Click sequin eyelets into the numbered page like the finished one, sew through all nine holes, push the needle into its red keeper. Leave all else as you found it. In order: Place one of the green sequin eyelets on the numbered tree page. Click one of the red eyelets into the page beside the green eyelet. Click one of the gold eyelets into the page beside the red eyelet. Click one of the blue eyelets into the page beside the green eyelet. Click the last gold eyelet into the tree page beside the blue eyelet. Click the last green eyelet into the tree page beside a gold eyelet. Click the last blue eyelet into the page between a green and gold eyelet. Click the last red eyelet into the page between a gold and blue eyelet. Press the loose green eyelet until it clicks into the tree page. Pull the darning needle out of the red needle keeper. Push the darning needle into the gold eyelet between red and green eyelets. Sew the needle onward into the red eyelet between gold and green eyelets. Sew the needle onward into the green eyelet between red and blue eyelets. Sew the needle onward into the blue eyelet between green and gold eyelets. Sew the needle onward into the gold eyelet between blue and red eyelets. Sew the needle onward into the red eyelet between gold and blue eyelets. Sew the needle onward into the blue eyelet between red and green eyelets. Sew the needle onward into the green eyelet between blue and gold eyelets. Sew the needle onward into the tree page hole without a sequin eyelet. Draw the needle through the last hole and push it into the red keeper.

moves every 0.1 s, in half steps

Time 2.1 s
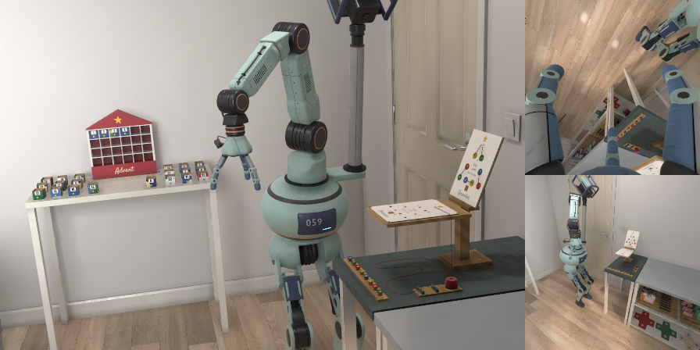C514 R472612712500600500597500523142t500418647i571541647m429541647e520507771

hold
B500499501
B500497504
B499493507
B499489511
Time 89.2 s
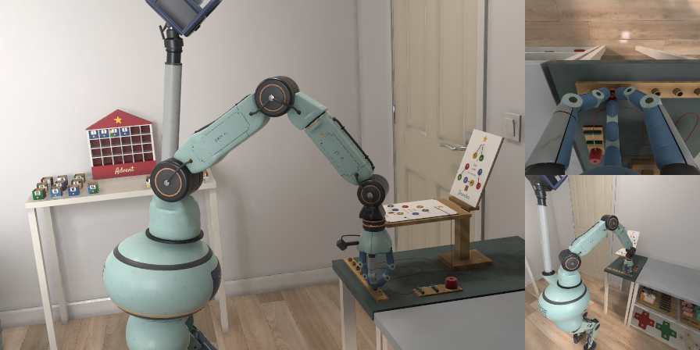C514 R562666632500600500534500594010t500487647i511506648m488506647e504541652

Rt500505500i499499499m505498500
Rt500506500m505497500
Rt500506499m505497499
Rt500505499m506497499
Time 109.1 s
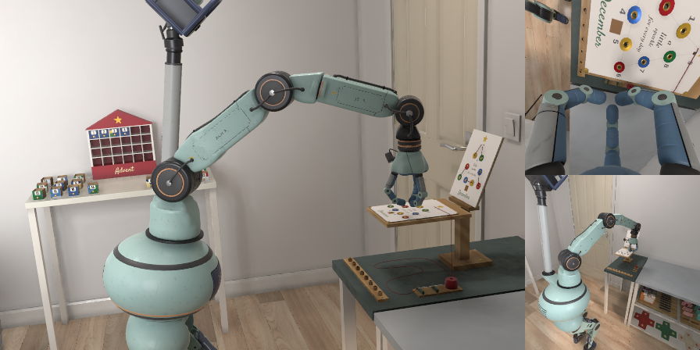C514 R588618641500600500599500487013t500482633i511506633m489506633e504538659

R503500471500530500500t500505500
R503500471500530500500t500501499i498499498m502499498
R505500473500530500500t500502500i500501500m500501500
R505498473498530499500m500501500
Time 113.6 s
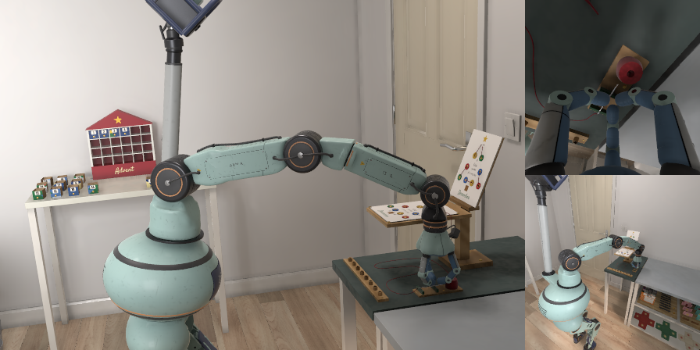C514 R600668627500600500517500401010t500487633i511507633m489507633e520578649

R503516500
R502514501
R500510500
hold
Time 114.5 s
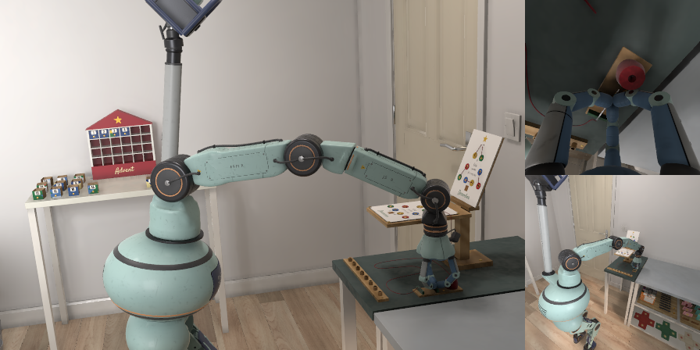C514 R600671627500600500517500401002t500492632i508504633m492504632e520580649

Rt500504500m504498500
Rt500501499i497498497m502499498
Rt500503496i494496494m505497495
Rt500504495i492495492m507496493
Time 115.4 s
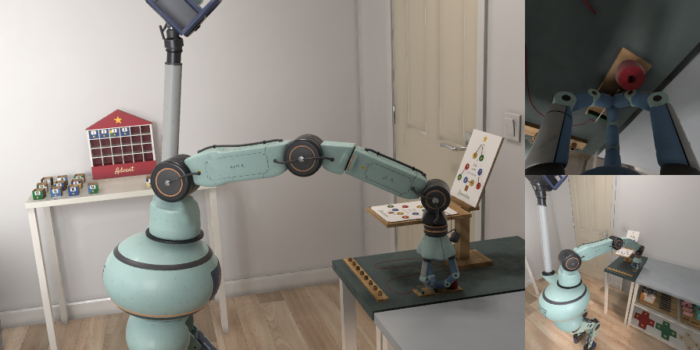C514 R600671627501600500517500402000t500492632i507504633m494504632e520580649

R496482499
R490466497
R487450494503498497500
R484426484506492490500
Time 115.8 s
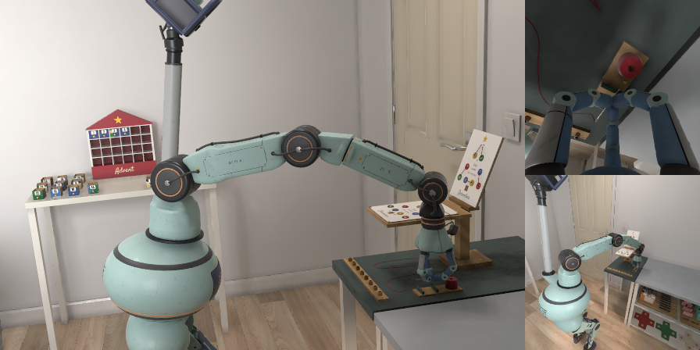C514 R599664626502600501518500402000t500492632i506504633m494504632e518572648

R484410476511484481500
R485400477515478473500
R489398485517474470500
R494398495517472467500
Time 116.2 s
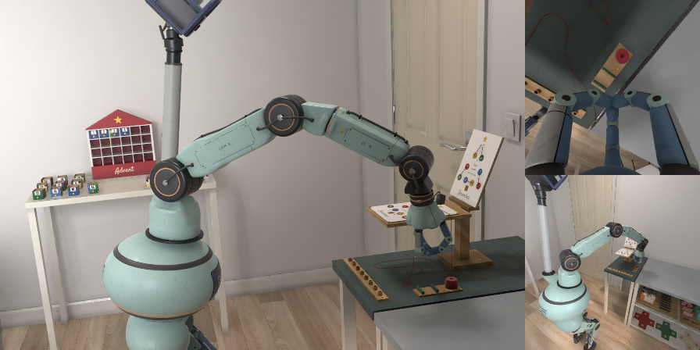C514 R596643622519597512533505406000t500492632i506504633m494504632e508550645

R499400502518472466500
R501404506518472466500
R502404507518470466500
R500412516518470466500
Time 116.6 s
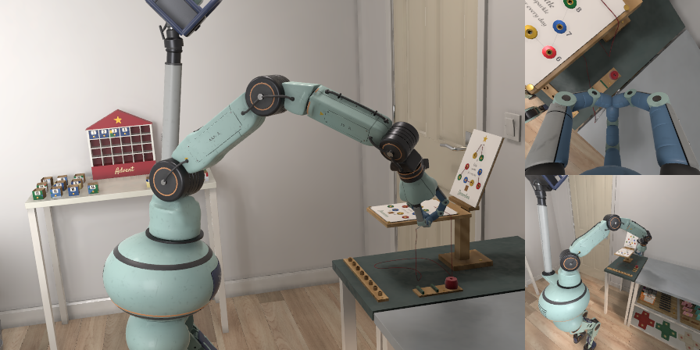C514 R596620624539587531554505416000t500492632i506504633m494504632e499538642

R503426528520470464500
R505450551520470464500
R506470570518470466500
R508492587517472467500
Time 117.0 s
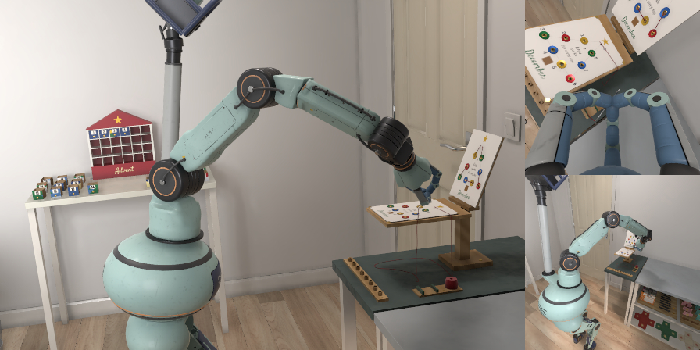C514 R597608635550569552572499431000t500492632i506504633m494504632e495533642

R509506599517474467500
R508514603516474469500
R509514604516474469500
R509514601517474470500
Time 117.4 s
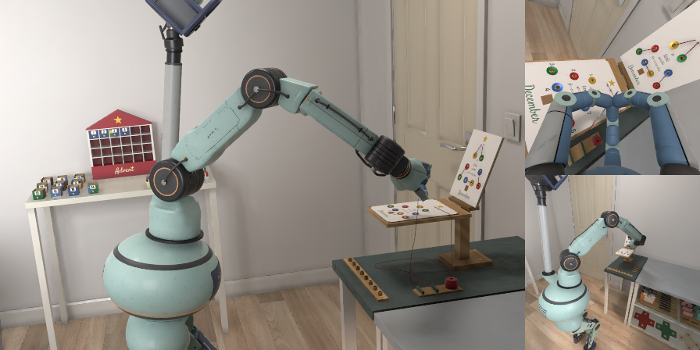C514 R599609658553550569583488446000t500492632i506504633m494504632e498535646

R509516599516476472500
R508516585513480475500
R506516565511484481500
R503518534506490490500
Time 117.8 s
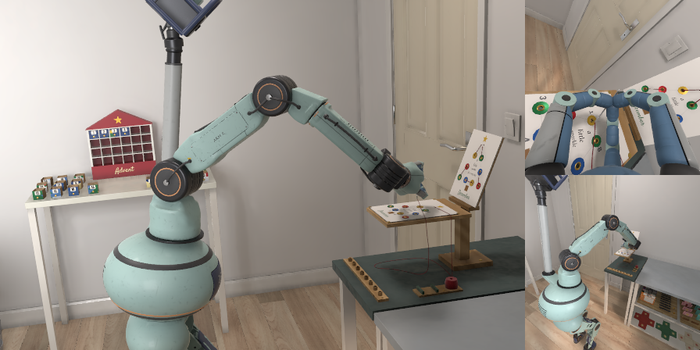C514 R601612677548532581587477457000t500492632i506504633m494504632e504541650

R501522511
R499514502
hold
hold
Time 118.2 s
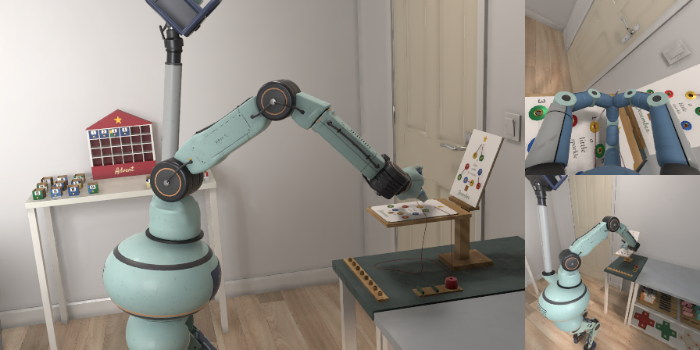C514 R601615678547531582588476458000t500492632i506504633m494504632e505543650

hold
hold
hold
hold
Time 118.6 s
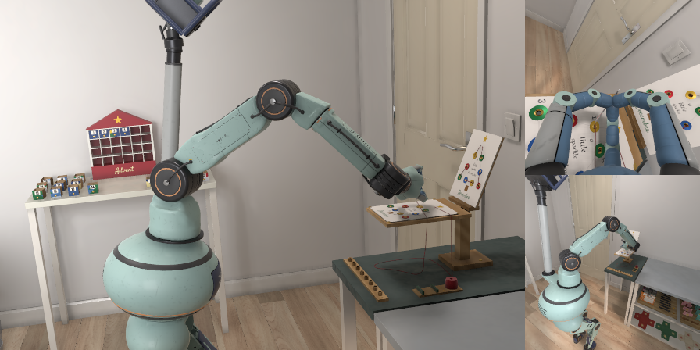C514 R601615678547531582588476458000t500492632i506504633m494504632e505543650

hold
hold
hold
hold
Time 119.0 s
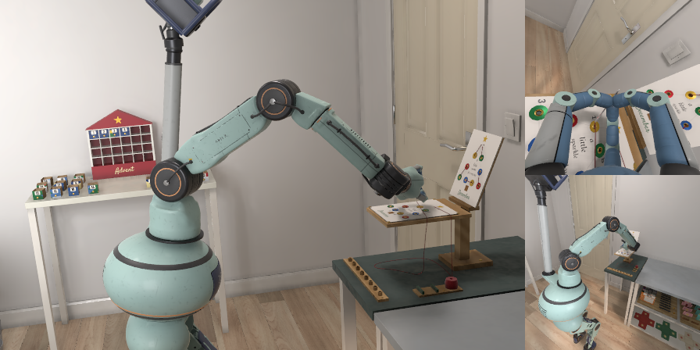C514 R601615678547531582588476458000t500492632i506504633m494504632e505543650

hold
hold
hold
hold
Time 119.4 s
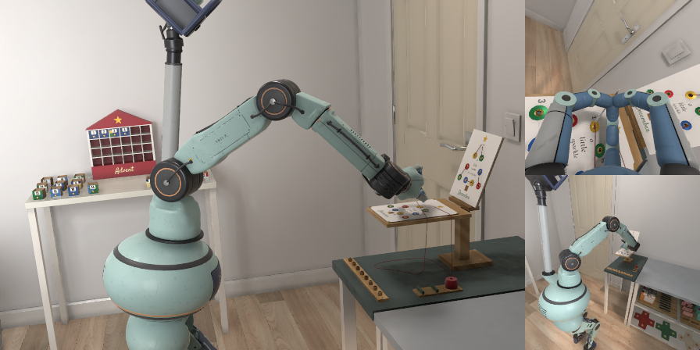C514 R601615678547531582588476458000t500492632i506504633m494504632e505543650

hold
hold
hold
hold
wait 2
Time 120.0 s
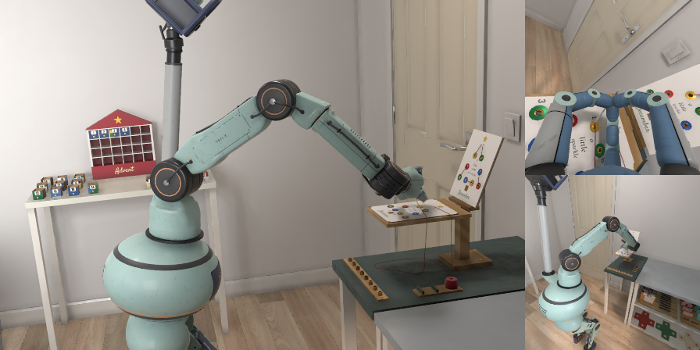C514 R601615678547531582588476458000t500492632i506504633m494504632e505543650

R501504498501498496500
R503508497504498493500
R502508494504498493500
R502508494502496491500
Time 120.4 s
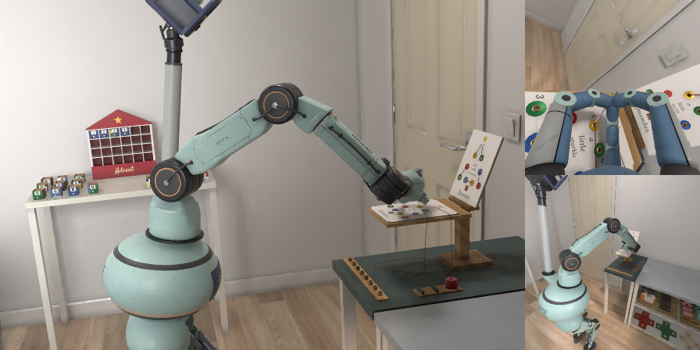C514 R601616678548528584587473459000t500492632i506504633m494504632e506545649

R502508494504496493500
R503508497
R503508497501500498500
R501508498
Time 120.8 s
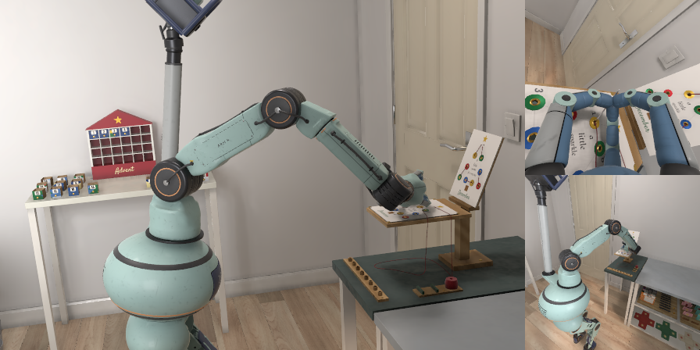C514 R602618677547524585587471460000t500492632i506504633m494504632e508548648

R501510498
R501510498
R500508497496500499500
R500508497493500499500
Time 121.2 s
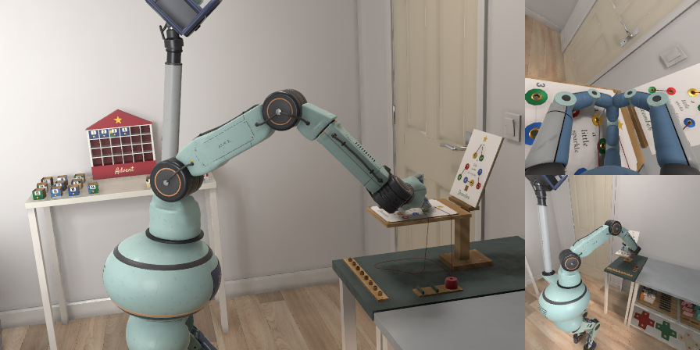C514 R602620676547526584587469461000t500492632i506504633m494504632e509549647

R500508500493500499500
R500508500491500498500
R500506500491500498500
R500506500493500499500
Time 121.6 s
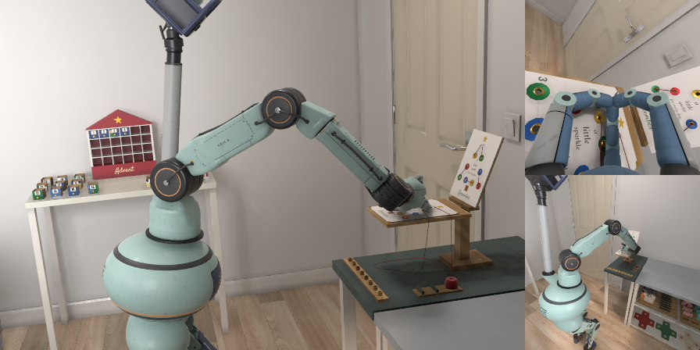C514 R602622676547530583586466463000t500492632i506504633m494504632e508548648

R500506500493500499500
R500504500493500499500
R500504500493500499500
R500506500494500501500
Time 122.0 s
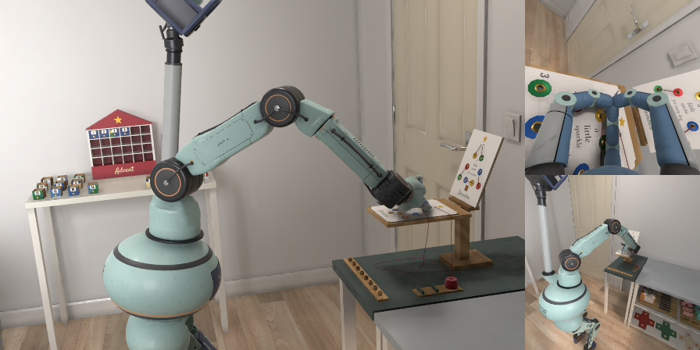C514 R602623676548534581586463465000t500492632i506504633m494504632e508547649

R500504500496500499500
R501504498494500498500
R501506498493500499500
R500504500494500501500
